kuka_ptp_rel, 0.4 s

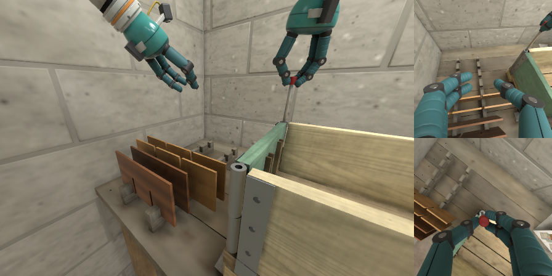R joints 107 17 -61 46 -100 89 -73, 605 63 1091, 25 12 -96, 56 -83 5, 7, tips 0 -13 145, 12 11 147, -12 10 146. L joints 101 103 -91 134 -115 43 -36, 477 287 1081, 71 -19 -68, -27 -96 -1, 38, tips 0 28 145, 12 -27 146, -12 -27 146. Torso joints 481. Base. Head 31 21. Camera 188 48 1076, 80 49 -35, 52 -85 0

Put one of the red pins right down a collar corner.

R: PTP_REL {A1 -3.68, A2 0.32, A3 -1.54, A4 3.30, A5 -1.36, A6 -2.92, A7 1.86}
R: GRIP(0.0)
L: GRIP(37.2)
